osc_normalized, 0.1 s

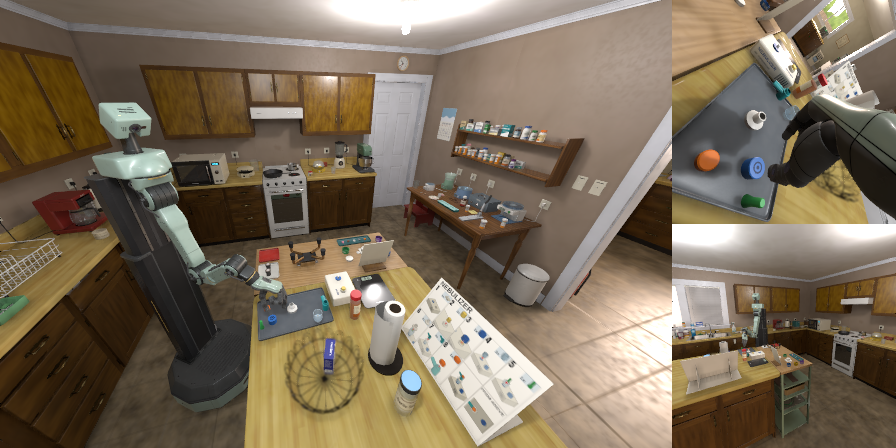R 648 -48 1002, 19 -23 -95, 85 52 4, 32, tips 19 21 149, 20 91 150, 8 52 89, -13 49 80. Base. Camera 1127 -621 1822, -28 83 -49, 94 33 1

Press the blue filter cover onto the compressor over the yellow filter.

[-0.022, -0.015, -0.048, 0.000, 0.000, 0.000, 0.45, 0.000, 0.000, 0.000, 0.000, 0.000, 0.000, 0.000, 0.000, 0.000, 0.000, 0.000, 0.000, 0.000, 0.000, 0.000]
